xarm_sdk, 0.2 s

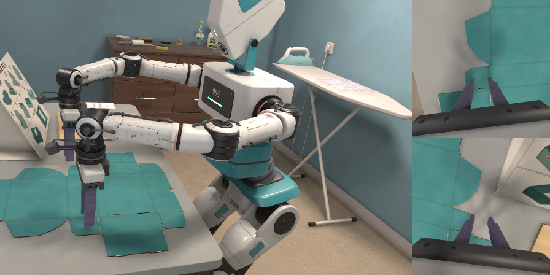R 593 -143 29, 0 6 -100, -5 -100 -6, 39. L 611 220 29, -1 -7 -100, -5 -100 7, 40. Base. Camera 816 1096 625, -48 -80 -37, -88 46 14
right.set_servo_cartesian([592.8, -142.9, 29.4, -176.6, 0.0, -2.9])
right.set_gripper_position(262)
left.set_servo_cartesian([611.4, 220.3, 28.8, 176.2, 0.1, -3.2])
left.set_gripper_position(265)
base.move(0.0, 0.0, 0.0)

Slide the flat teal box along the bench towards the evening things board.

right.set_servo_cartesian([579.0, -110.3, 29.4, -178.1, -0.2, -5.9])
left.set_servo_cartesian([611.0, 224.0, 25.8, 178.0, -0.2, -5.7])
base.move(-0.1, 0.0, 0.0)
